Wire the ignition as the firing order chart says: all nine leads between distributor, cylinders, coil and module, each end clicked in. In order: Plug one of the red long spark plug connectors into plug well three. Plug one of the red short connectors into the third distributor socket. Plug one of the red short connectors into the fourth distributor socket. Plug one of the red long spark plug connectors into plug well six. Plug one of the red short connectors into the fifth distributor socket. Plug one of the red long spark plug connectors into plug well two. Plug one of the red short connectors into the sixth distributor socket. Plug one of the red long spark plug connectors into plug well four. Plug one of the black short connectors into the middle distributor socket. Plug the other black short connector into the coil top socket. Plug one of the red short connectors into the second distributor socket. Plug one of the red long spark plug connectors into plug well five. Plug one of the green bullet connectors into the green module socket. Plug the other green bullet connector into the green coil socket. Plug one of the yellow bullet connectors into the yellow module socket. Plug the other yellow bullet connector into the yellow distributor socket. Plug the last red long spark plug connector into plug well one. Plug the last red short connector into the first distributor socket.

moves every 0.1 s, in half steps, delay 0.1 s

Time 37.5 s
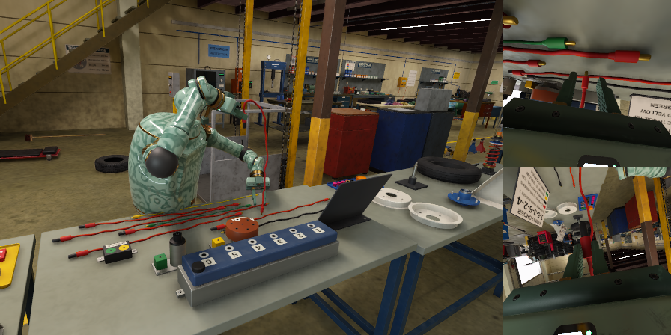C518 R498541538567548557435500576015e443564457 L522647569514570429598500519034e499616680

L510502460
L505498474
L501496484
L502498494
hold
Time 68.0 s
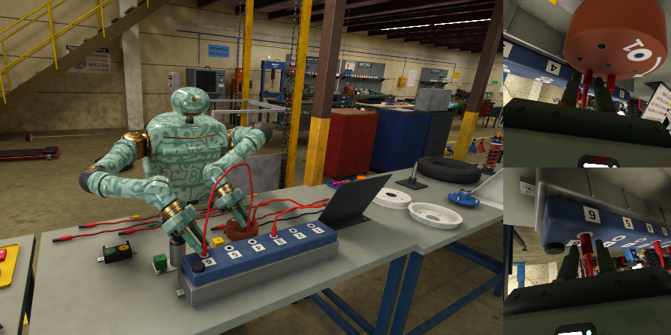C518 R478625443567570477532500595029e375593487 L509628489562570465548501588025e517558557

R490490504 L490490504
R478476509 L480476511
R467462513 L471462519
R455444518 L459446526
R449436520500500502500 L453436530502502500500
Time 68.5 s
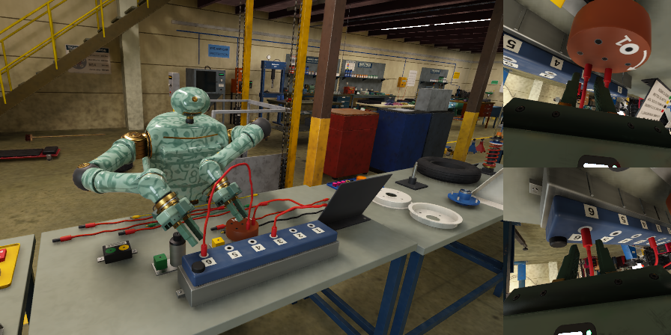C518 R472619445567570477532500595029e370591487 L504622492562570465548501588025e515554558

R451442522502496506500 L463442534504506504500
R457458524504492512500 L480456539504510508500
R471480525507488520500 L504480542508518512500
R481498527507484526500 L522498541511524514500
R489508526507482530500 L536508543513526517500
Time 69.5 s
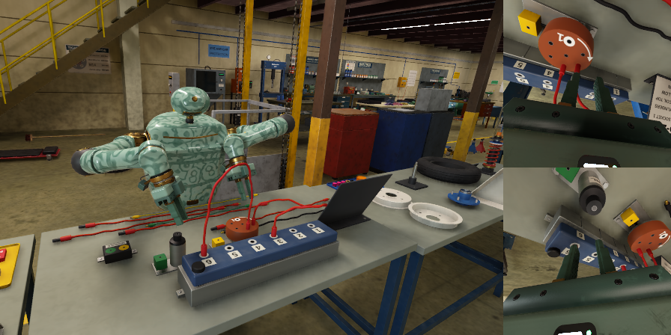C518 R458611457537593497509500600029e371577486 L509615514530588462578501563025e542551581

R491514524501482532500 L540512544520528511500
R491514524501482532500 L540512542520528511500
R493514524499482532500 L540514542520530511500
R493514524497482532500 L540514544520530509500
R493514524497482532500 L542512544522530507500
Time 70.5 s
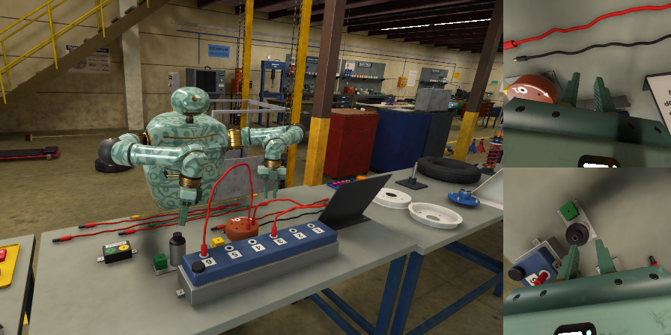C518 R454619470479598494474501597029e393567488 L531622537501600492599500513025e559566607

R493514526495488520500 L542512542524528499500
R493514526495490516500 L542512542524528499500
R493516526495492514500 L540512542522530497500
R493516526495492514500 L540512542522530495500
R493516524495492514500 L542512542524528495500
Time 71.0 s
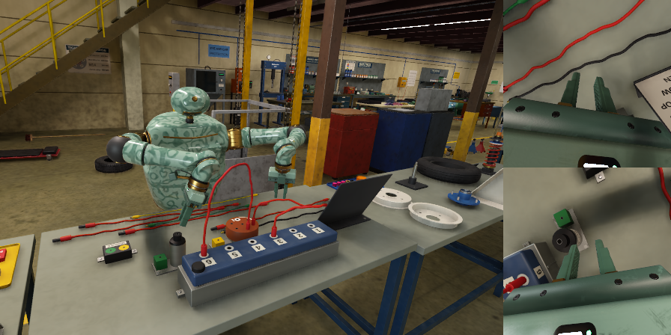C518 R452624477464592486464501593029e399565490 L543626549502599514599500484025e561568610

R493514524496492512500 L542512540522528493500
R493516526496492512500 L540514540522530491500
R493516526494492512500 L540512540522530491500
R493514526494492512500 L540512540522528491500
R493514524494494512500 L540512540520528489500
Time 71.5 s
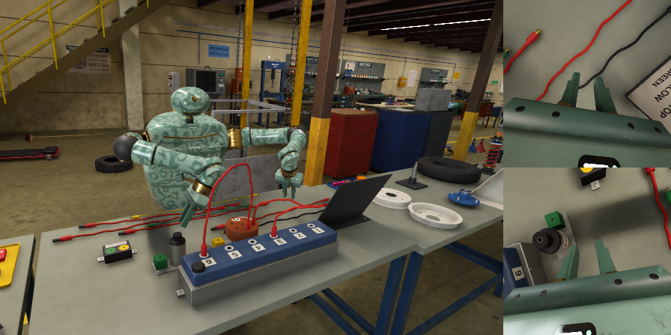C518 R450629483454586478457500590029e404565491 L554630560514594532591501458025e561569612

R493516524494492512500 L540512540519530487500
R491516526494492510500 L540512540519530487500
R493516526494492510500 L540512540517528485500
R493514526492492512500 L538512539515528483500
R493514526492492512500 L538514539515530483500
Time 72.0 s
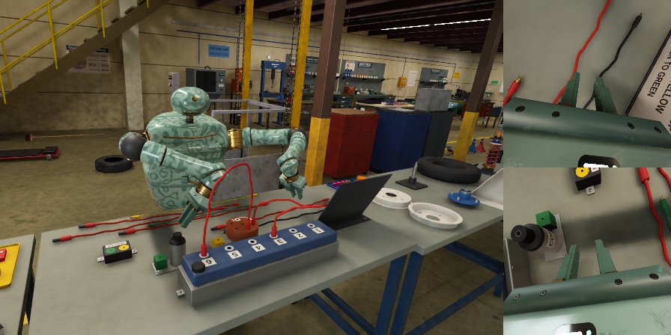C518 R448633490447579469450500587029e409564493 L565633571535584541576500435025e562571616

R493516524494494510500 L538512539515528483500
R493516522494494510500 L534510537513526485500
R495512520494494508500 L529508531511522486500
R497506516496496506500 L521506521508516490500
R498504510498498504500 L510504512504510494500
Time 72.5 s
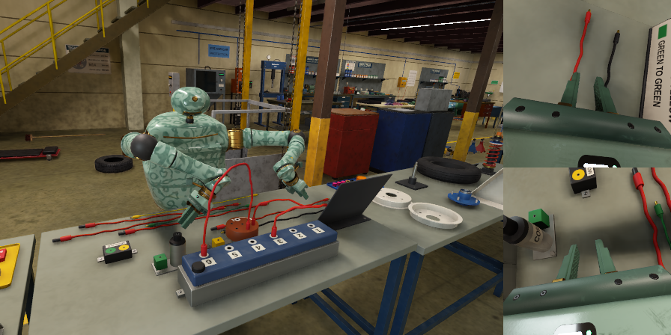C518 R446637496442572461445500583029e416564497 L574637580556573540558500419025e563576624

R498502504 L504502506
hold
hold
hold
B499506500
B497515501
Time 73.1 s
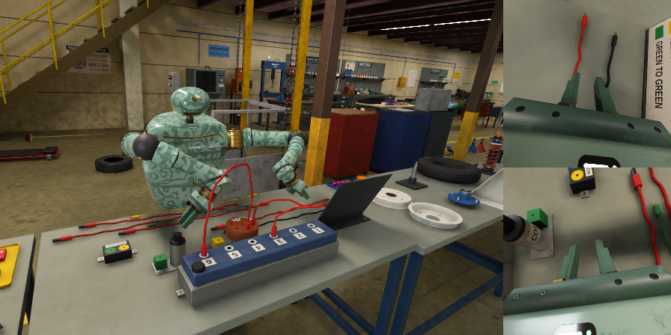C518 R446638497441571461445500583029e418564497 L576637581558571539556500417025e563577626

L502500504500500500500 B495526502
B494535502
B493541502
B492545503
B491546503
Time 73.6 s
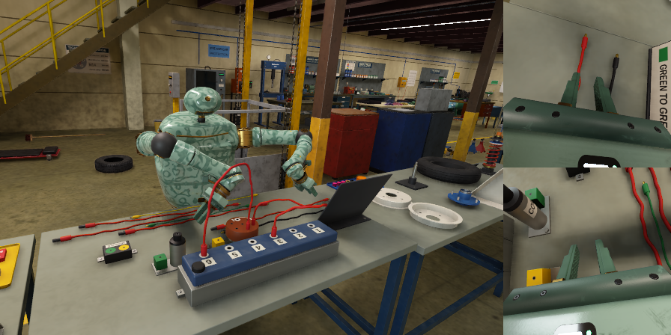C518 R460638508442571460444500583029e430564507 L589637594558571540556500417025e575577636

B492544503
B493540503
B494534502
B495525501
B497515501
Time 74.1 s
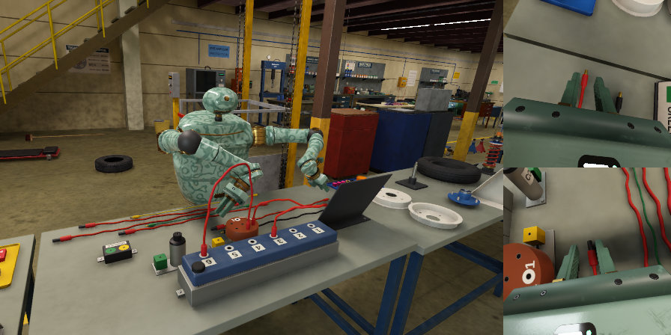C518 R478637523442571460443500582029e449564522 L606637610558571540557500418025e592577653

hold
hold
hold
hold
hold
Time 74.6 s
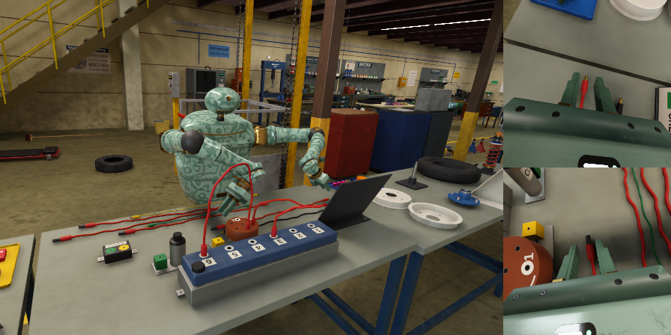C518 R480637525442571460443500582029e452564525 L608637611558571540557500418025e595577656

hold
hold
R498512500 L500512500
R496528498 L500528498
R494544494 L502544496
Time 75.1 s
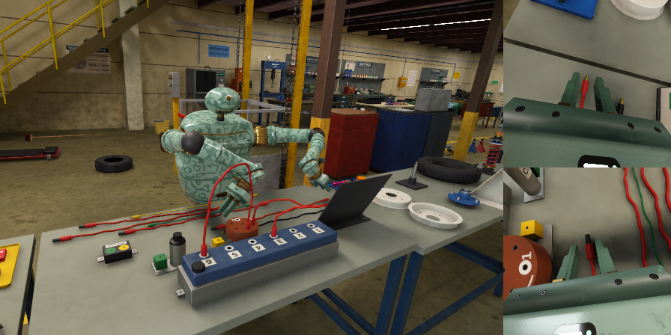C518 R480639525442571460443500582029e452565525 L608639611558571540557500418025e595578656

R494552494 L502552494
R496548496 L500548496
R498538500 L500536500
R498524502 L498522502
R498512500 L498514500
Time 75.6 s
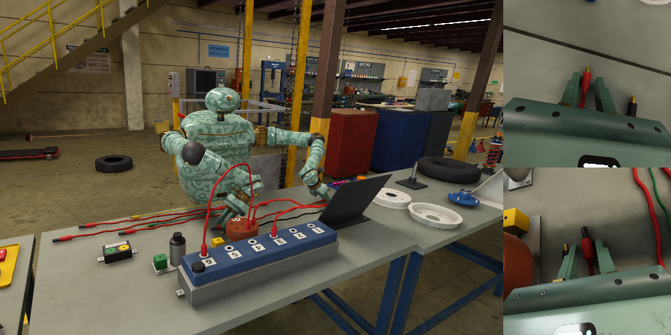C518 R479651524442571460443500582029e452575523 L609651611558571541557500418025e595584652

R500504500
hold
R500500502
hold
R498500500500500500471 L500500502500500500475
hold
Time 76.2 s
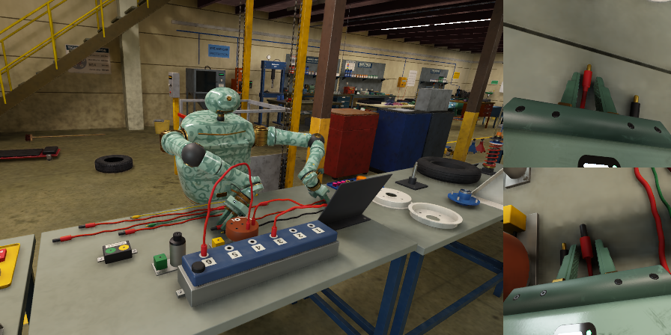C518 R479653524442571460443500582029e453576523 L608652610558571540557500418020e595585652

hold
R500498500
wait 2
L500498500
R500488500 L500490500
R500476502 L498476500498500500500
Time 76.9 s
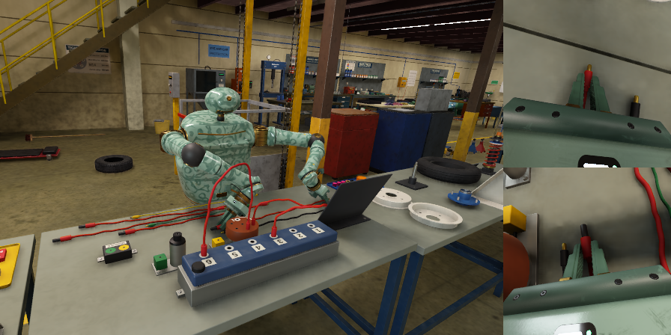C518 R479652524442571460443500582015e452576523 L609652610558571540557500418011e595585652

R500454502502500496500e488470496 L498452500498500502500
R500434502504502494500e478454495 L498434500498500504500
R500418502506502494500e476438499 L498418500496498506500
R500414504506502494500e474432503 L498414500494498508500
R502420504508506488500e464440499 L496420500492494512500
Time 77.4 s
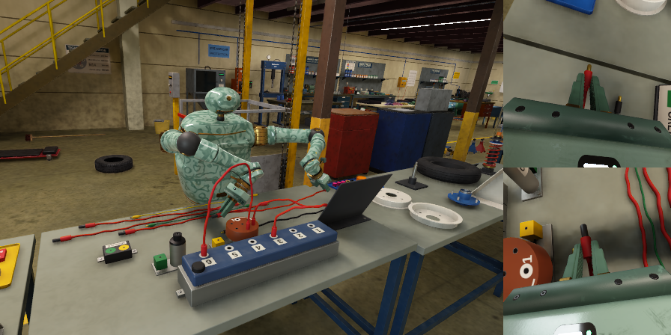C518 R479636524445575462444500583015e448566523 L608636610555575538557500418011e595578656

R504430506511512484500e460456496 L494432498489488516500
R504444506513516479500 L492444496485484519500
R506454506515518475500 L492452496481482521500
R506458506515520471500 L492456498479480523500
R504458508513520471500 L490458498479480523500
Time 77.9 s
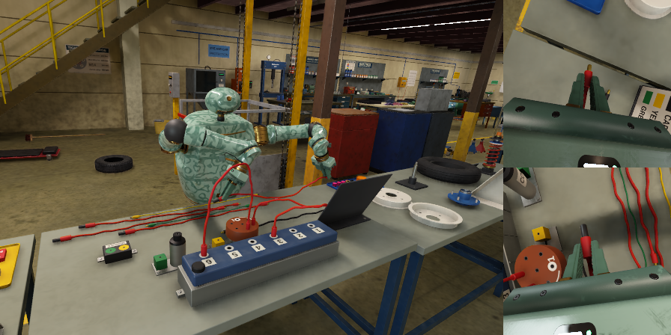C518 R481620525457588478455500589015e437554522 L606619609536588532567499426011e594571663

R506458508513520471500 L490460496479480521500
R508460508511520472500 L490460494477480521500
R510462506509522472500 L486462491477480521500
R516464503509524472500 L481464485479482517500
R524468499507526474500 L473470473479486515500
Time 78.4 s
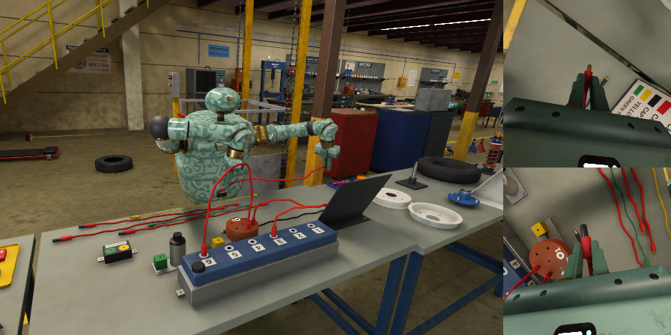C518 R483609527479598494474500597015e424552519 L603609607512598517580500440011e592569669

R530474495505526476500 L467474465481490515500
R534476493503528476500 L462476459481490513500
R536478493501530476500 L460478456481490513500
R538476492499530476500 L458478454481492513500
R540476492499528476500 L458478456480492511500
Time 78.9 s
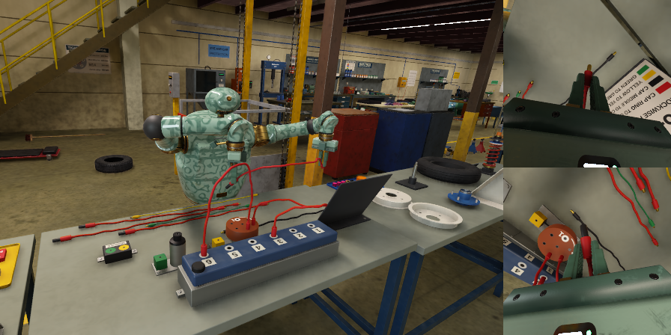C518 R492602525502600500501500600015e419551519 L593602597499600499586500449011e592567667

R540478492497528476500 L458478456478492511500
R538478492497530478500 L458478454478492511500
R538478494495530478500 L458480454478492511500
R540482492493530476500 L458482454478492511500
R540490492491530476500 L458484456478492511500
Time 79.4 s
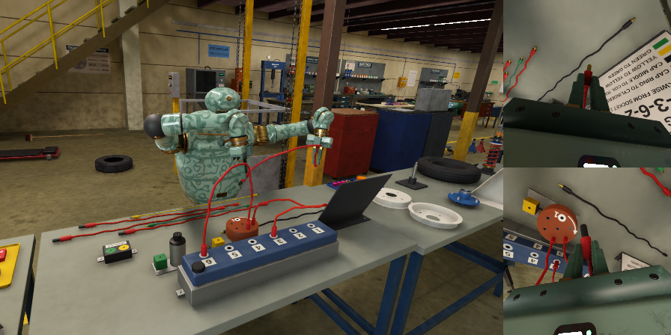C518 R504597523522597493529500596015e420550519 L582597584490597479590500456011e593566664

R540502492491528478500 L460490456480492511500
R540516492491528480500 L460496456478492509500
R540526490489530480500 L458500454478490509500
R542530492487530479500 L458502454478490509500
R542532492487530481500 L458502454478492509500e504506494
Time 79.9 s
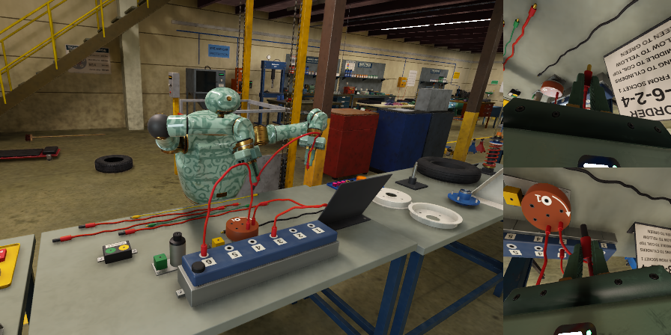C518 R515600521536590476555500584015e423550520 L571595571485590460593500464011e593567661

R540532492485530483500e538512502 L458504456476492507500e504502492
R540532490483530483500e546510506 L458504456476492507500
R540532490483530483500 L458504454478492507500
R542530488483528485500 L460502456478492507500
R541528482483526487500 L462502459480492507500
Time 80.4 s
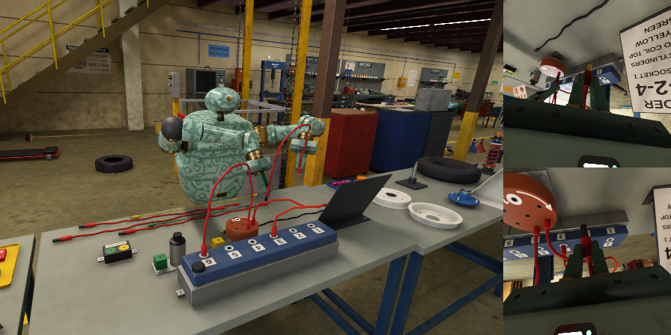C518 R526609518540579454576500565015e435552521 L560596558483579442596500471011e594568657

R539524476484524489500 L469502465482494505500
R538518460488518492500 L477502475486496503500
R538510444492510496500 L483500485490498502500
R537504430496504498500 L492500492496498502500
R537500424
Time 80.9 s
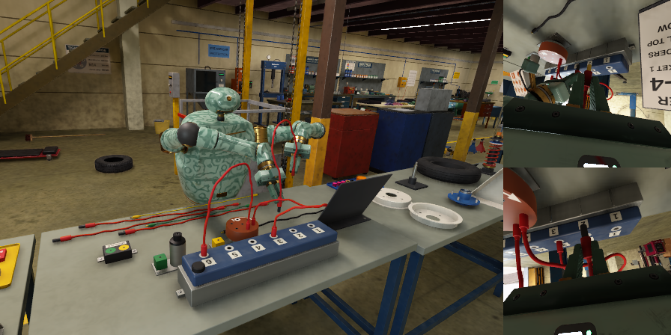C518 R538615507536571440586500552015e448557525 L553597550483571431597500476011e594570652

R537500422
R535500427 L500498502
R528502439
R520506455
R511506476
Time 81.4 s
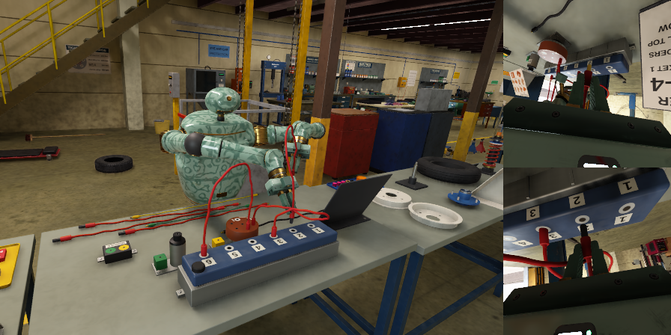C518 R547616489537571439586500551015e455567526 L553597550483571431597500476011e594570652

R504504490
R500502496
hold
hold
hold
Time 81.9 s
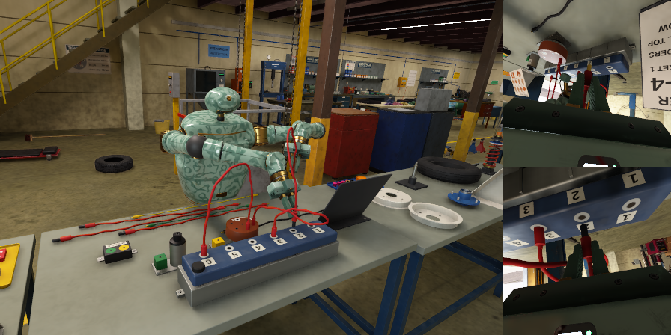C518 R549617486537570439586500552015e457569527 L553597550483571431597500476011e594570652

hold
hold
hold
hold
hold
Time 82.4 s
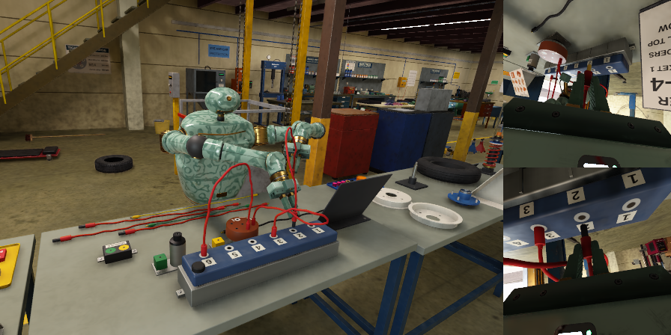C518 R549617486537570439586500552015e457569527 L553597550483571431597500476011e594570652

hold
hold
R500508500
R500516500
R500516502e504502502
R498514502
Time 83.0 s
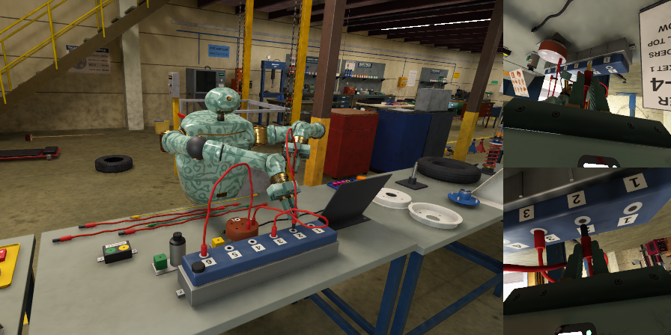C518 R549619486537570439586500552015e457570527 L554597550483571431597500476011e594570652

R498514502
R500516500
R500510500
hold
hold
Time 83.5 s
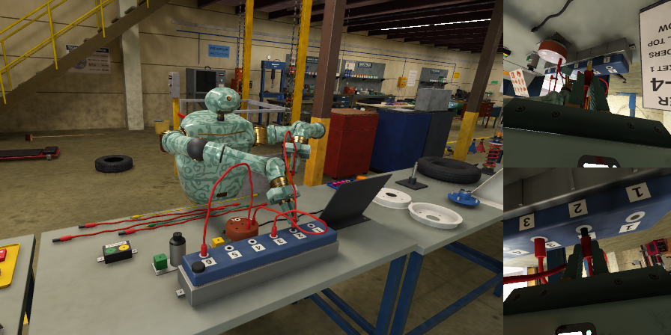C518 R549623486537570439586500552015e457571527 L553597550483571431597500476011e594570652

hold
R500510500500500502500
R500520500
R500528500502500502500
R500530498504500502500
R500530498506500502500
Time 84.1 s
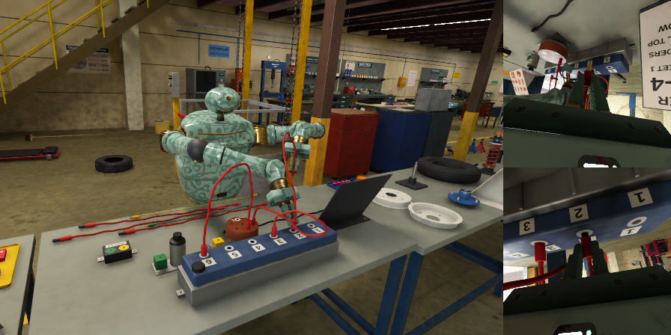C518 R549625486536570439586500552015e458573527 L553597550483571431597500476011e594569652

R500538498506500504500
R500542498508500506500
R500534498
R500540498
hold
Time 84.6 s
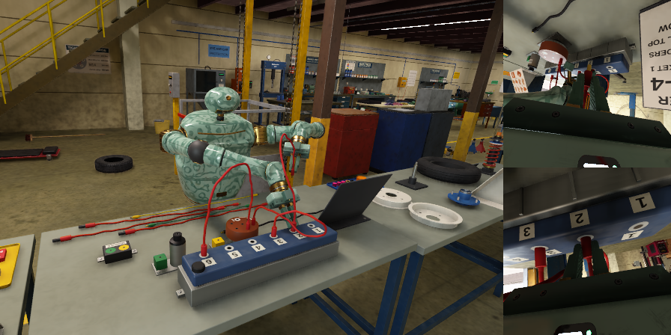C518 R549627486536571440586500552015e458575527 L553597551483571431597500476011e594569652

R500530498504500504500
R500518500502500502500
R500516500
hold
hold
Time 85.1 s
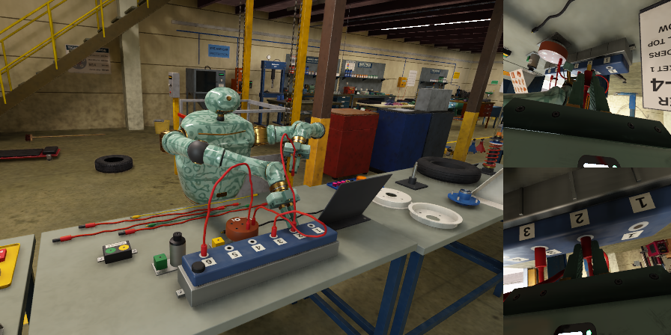C518 R549627486536571440586500552015e458574527 L553597550483571431597500476011e594570652

hold
R500504500500500500500
R500496500498500500500
R500494502
hold
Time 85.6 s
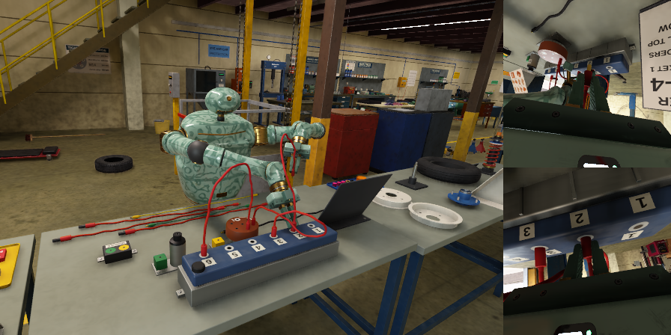C518 R549627486536571440586500552015e458574527 L554597550483571431597500476011e594570652

hold
hold
R500494500498500498513
hold
hold
hold
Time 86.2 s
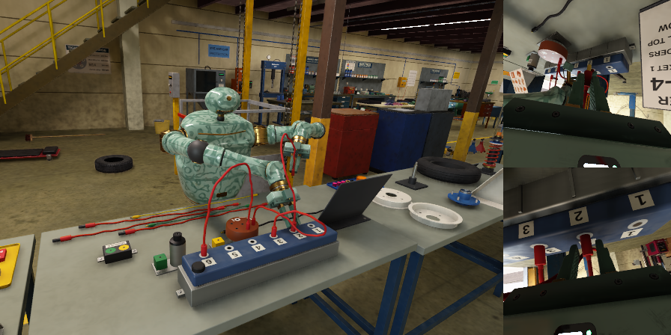C518 R549626486537570439586500552028e457574527 L553597550483571431597500476011e594569652

hold
R498500502
hold
R496496504
R494490508e498482500
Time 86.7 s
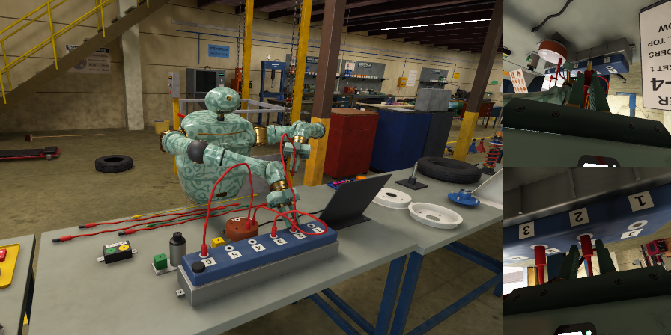C518 R549626486537570439586500552028e457574527 L554597550483571431597500476011e594569652

R489476518e490472496
R483462531
R476448541
R468436547 L496500498
R456440544500498502500 L488500492500498500500
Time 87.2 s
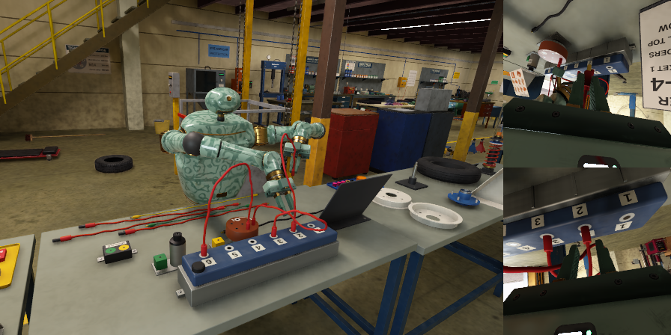C518 R544616494537570439586500552028e453566525 L553597550483571431597500476011e594570652

R444450538502496502500 L477502481500496500500
R425468527502492500500 L461506468500496498500
R411484516500490500500e405472474 L446508458500494498500
R402496508500488502500e399482476 L438508450500492500500
R400500506502488502500 L436506449498490500500
